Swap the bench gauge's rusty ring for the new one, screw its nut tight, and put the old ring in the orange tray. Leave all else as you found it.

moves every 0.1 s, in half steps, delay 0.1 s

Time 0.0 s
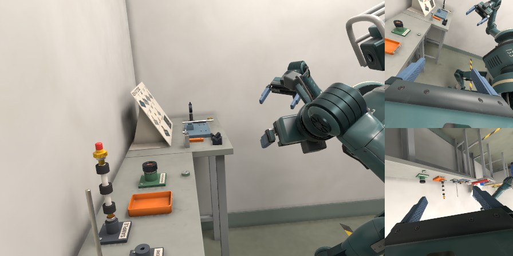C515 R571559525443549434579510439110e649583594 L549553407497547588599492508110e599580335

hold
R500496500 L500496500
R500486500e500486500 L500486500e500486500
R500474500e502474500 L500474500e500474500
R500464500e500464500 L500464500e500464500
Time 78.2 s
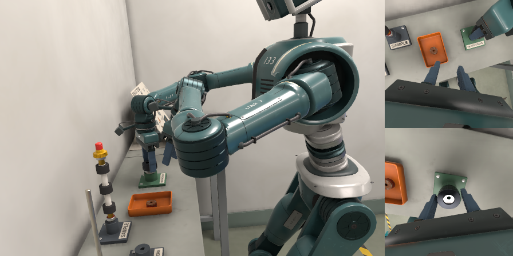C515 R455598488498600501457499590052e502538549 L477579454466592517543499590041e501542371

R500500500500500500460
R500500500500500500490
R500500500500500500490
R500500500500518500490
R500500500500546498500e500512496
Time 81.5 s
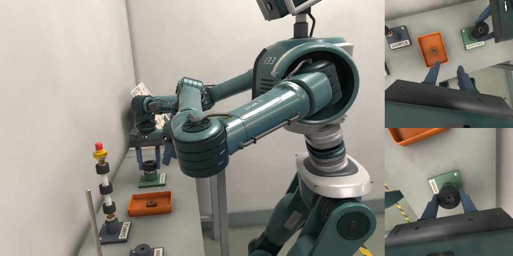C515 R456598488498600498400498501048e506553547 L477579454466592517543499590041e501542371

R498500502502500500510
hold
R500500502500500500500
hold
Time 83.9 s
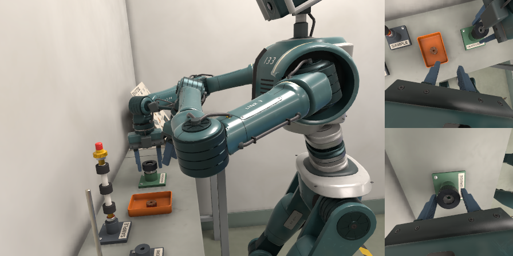C515 R456598488501600502596498529058e502542547 L477579454466592517543499590041e501542371

R500498500498390502500
R500500500500392502500
R500500500500392502500
R498500498498392502500
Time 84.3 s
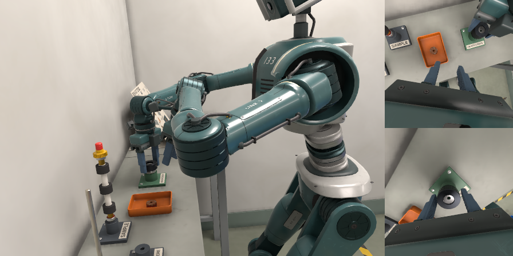C515 R456598488499600502532498595058e502539547 L477579454466592517543499590041e501542371

R498500500498394502500
R500500500500408502500
R500500500500426502500
R500500500500458500500
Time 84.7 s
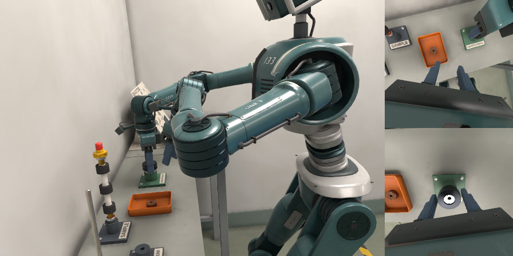C515 R455598488498600501469498595058e502538548 L477579454466592517543499590041e501542371

R500500500500486500500
hold
R500500500500502500460
R500500500500502500460
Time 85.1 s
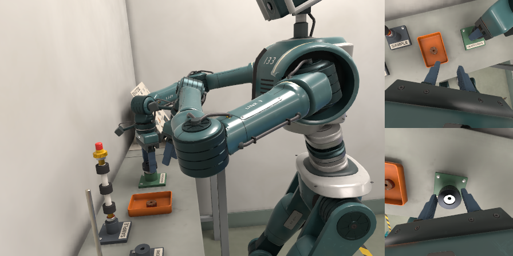C515 R455598488498600501458498591058e502538548 L477579454466592517543499590041e501542371

R500500500500500500460
R500500498498500500460
R502500498500506500490
R502500498500530500490
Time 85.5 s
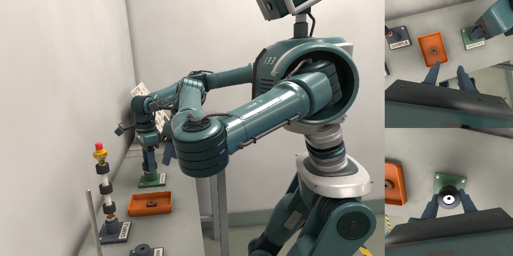C515 R455598488497600501459498591048e502538548 L477579454466592517543499590041e501542371

R502500498500560498490
R502500498500586498500
R502500498500602498500e500514494
R502500498500608496500
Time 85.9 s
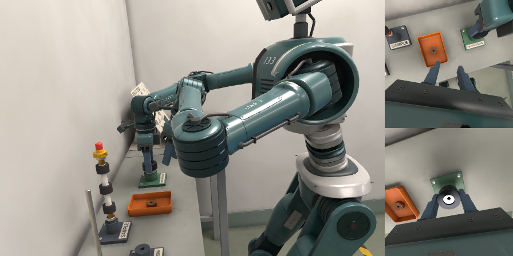C515 R455598488498600502508498600048e502539548 L477579454466592517543499590041e501542371

R502500498500610496500
R502500498502610496500
R502500498502612496500
R502500498502610496500
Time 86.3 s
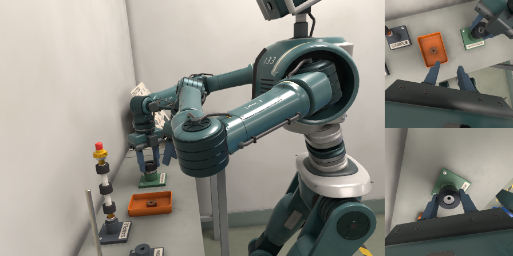C515 R455598488499600502586500551048e503541547 L477579455466592517543499590041e501542371

R502500498502608494500
R502500498500610494500
R502500498500612494500
R502500498500610494500
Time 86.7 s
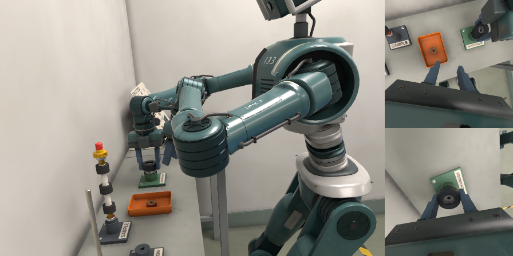C515 R455598488500600501598501481048e503543547 L477579454466592517543499590041e501542371

R502500498500608494500
R502500498498608494500
R500500498496610494500
R500500498496608494500
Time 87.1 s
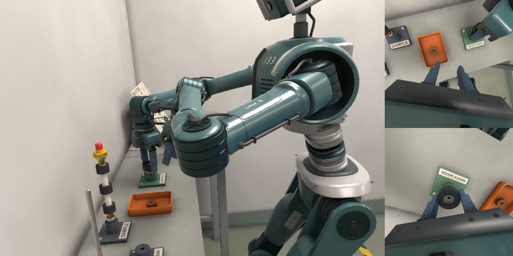C515 R455598488500600501551501414048e503544547 L477579454466592517543499590041e501542371

R500500498496608496500e506520502
R500500498496608496500
R500500498496610498500
R498500498498610498500
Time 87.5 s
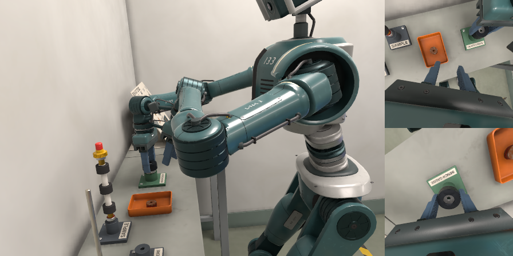C515 R456598488501600499461500408048e504548547 L477579454466592517543499590041e501542371

R498500500498608500500
R498500500500608500500
R498500500500606500500
R498500500500594500500
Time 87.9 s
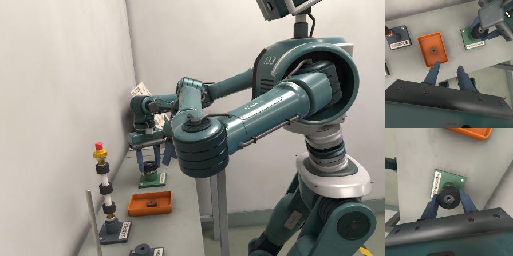C515 R456598488499600498406498467048e505551547 L477579454466592517543499590041e501542371

R498500500500574498500
R498500500500542498500
R498500500500514500500
hold
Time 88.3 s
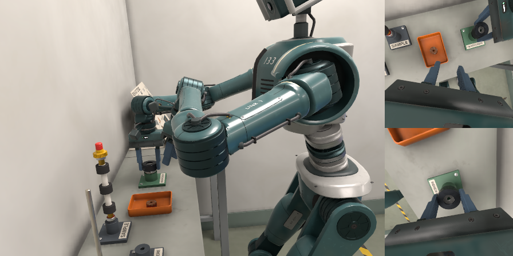C515 R456598488498600498400498502048e505553547 L477579454466592517543499590041e501542371

hold
R498500500500498500510
hold
hold
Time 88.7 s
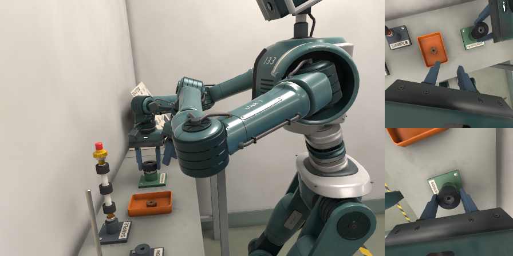C515 R455598488498600498400498502055e505553547 L477579454466592517543499590041e501542371

R500500500500500500500
R500500500500496500500
R500500500500468500500
R502500500500438500500
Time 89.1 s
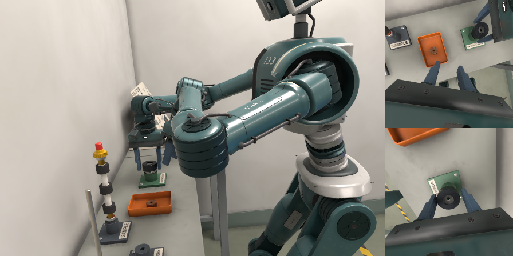C515 R455598488498600498400498497058e505553547 L477579454466592517543499590041e501542371

R502500500500414502500
R500500500498398502500
R500500500498394502500
R500500500500392502500
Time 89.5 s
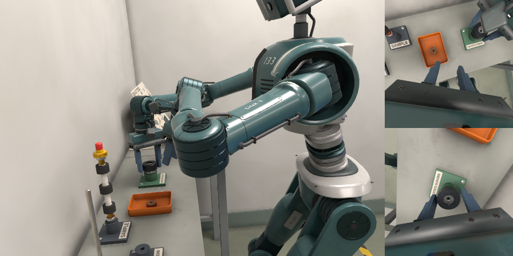C515 R455598488500600497425498434058e505550547 L477579454466592517543499590041e501542371

R502500500500392502500
R502500500498390502500
R500500500498390502500
R500500500498392502500
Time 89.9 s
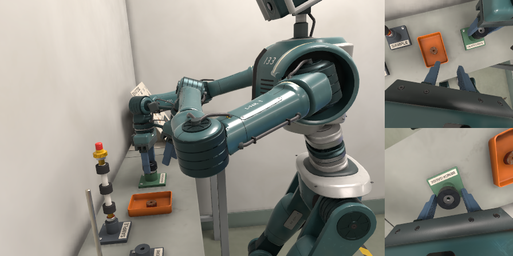C515 R456599488502600499509498400058e504546547 L477579454466592517543499590041e501542371

R500500498498392502500
R500500500500392502500
R500500500500392502500
R500500500498390502500
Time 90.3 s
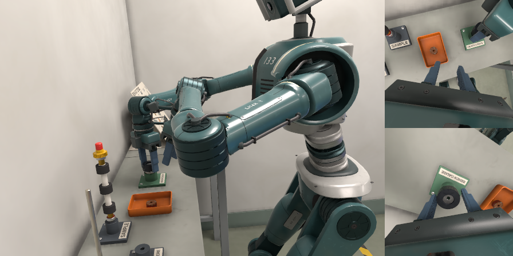C515 R456599488502600501573499432058e503544546 L477579454466592517543499590041e501542371

R500500500498392502500
R500500502498392502500
R500500500498390502500
R500500500498390502500
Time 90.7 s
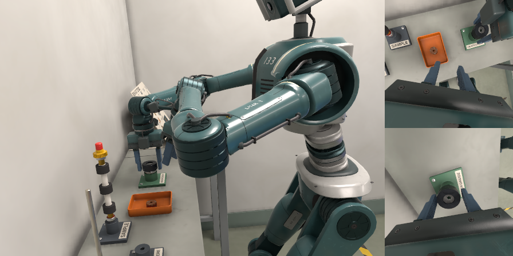C515 R455598488501600502600498509058e502542546 L477579454466592517543499590041e501542371

R500500500498392502500
R498500500500392502500
R500500500500392502500
R500500498498390502500
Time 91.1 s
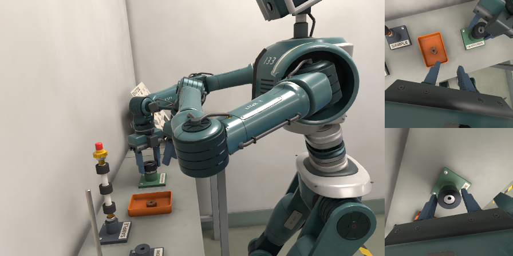C515 R455599488499600503552498586058e502540547 L477579454466592517543499590041e501542371

R500500500498392502500
R500500500498394502500
R500498500500408502500
R500498500500426502500
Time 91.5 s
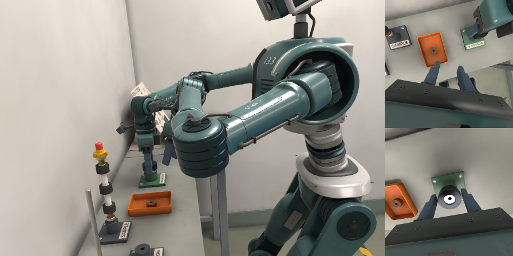C515 R455599488498600501484499599058e502539548 L477579454466592517543499590041e501542371

R500500500500458500500
R500502500500486500500
hold
R500500500500500500460
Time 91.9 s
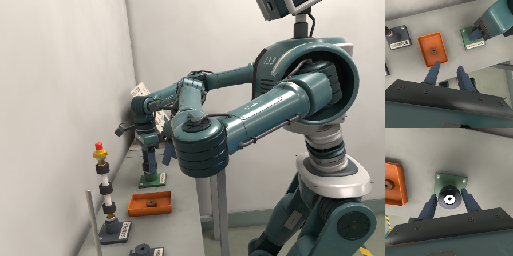C515 R455598488498600501458498591058e502538548 L477579454466592517543499590041e501542371

R500500500500500500460
R500500500500500500460
R500500496500500500490
R500500496498506500490
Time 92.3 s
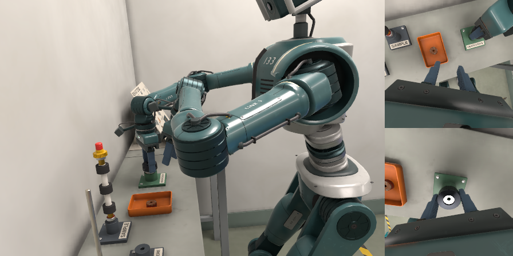C515 R455598488498600501458498591049e502538548 L477579455466592517543499590041e501542371

R500500496500532500490
R502500496500560498500
R502500496500586498500
R502500496500602498500e500514494
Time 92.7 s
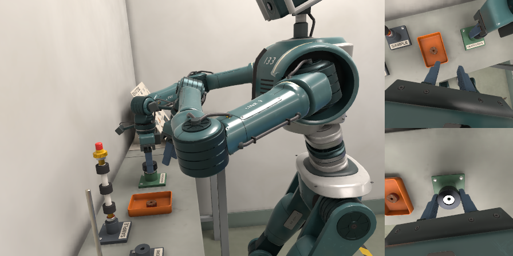C515 R455598488498600502499498600049e502539548 L477579455466592517543499590041e501542371

R502500496500608496500
R502500496500610496500
R502500496502610496500
R502500496502610496500
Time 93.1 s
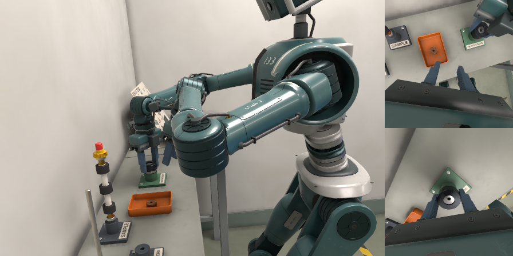C515 R455599488499600502565499576049e502541547 L477579455466592517543499590041e501542371

R502500496502610496500
R502500496502610496500
R502500496502610494500
R502500496500612494500
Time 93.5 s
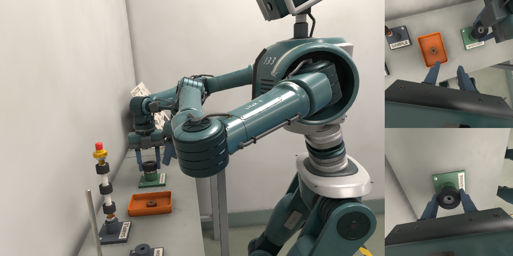C515 R455599488500600502600500492049e503543547 L477579455466592517543499590041e501542371

R500500496500610494500
R500500496498610494500
R500500496498610494500
R500500496498610496500
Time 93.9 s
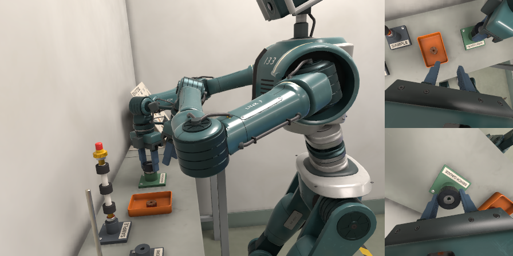C515 R456599488501600501569500427049e503544547 L477579454466592517543499590041e501542371

R500500496498610496500e504518498
R498500496496610496500
R498500496496610498500
R498500496498610500500
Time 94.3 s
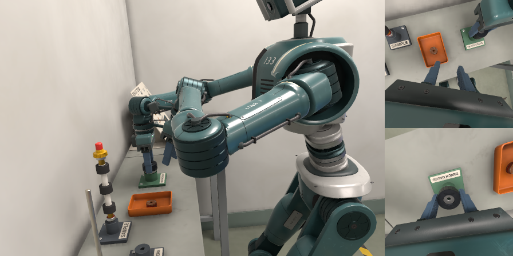C515 R456599488502600500492500400049e504547546 L477579454466592517543499590041e501542371

R498500496498610500500
R498500498498610498500
R498500498498610498500
R498500498500608500500
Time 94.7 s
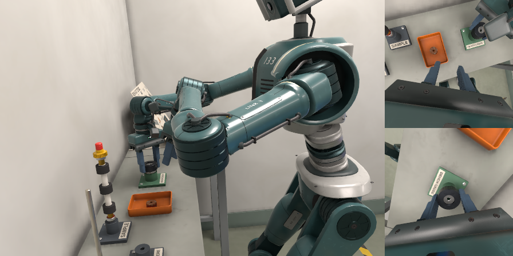C515 R456599488500600498420499439049e504550547 L477579454466592517543499590041e501542371

R498500498500594500500
R498500498500574498500
R498500498500544498500
R498498498500516500500
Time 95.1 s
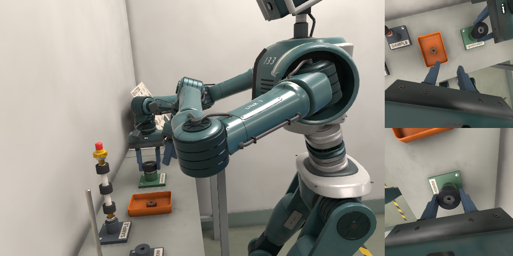C515 R456599488498600498400498499049e505552547 L477579454466592517543499590041e501542371

hold
hold
R498498498500500500510
hold
hold
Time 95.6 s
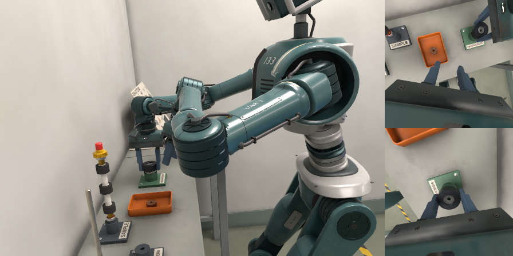C515 R455599488498600498400498502055e505552546 L477579454466592517543499590041e501542371

hold
R500500502500494500500
R500500500500470500500
R500500500500440502500
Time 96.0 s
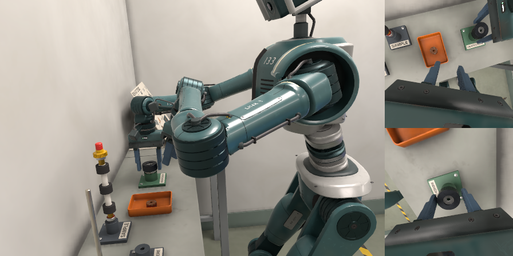C515 R455599488498600498400498500059e505552546 L477579454466592517543499590041e501542371

R500500500500416502500
R502500500500402502500
R502500498498396502500
R500500500498394502500
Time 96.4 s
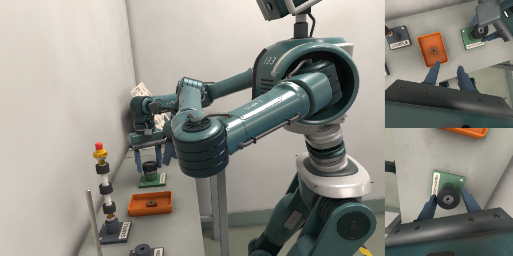C515 R455599488499600498417498444059e505550547 L477579454466592517543499590041e501542371

R500502500500394500500
R500500500500394502500
R500498500498394502500
R502500500498394502500
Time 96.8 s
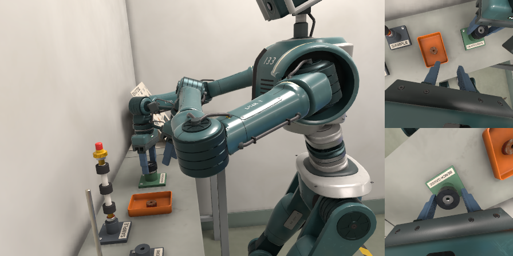C515 R455599488501600499484499401059e504547547 L477579454466592517543499590041e501542371

R502502500498394502500
R500500500498394502500
R500500500500394502500
R500500500500394502500
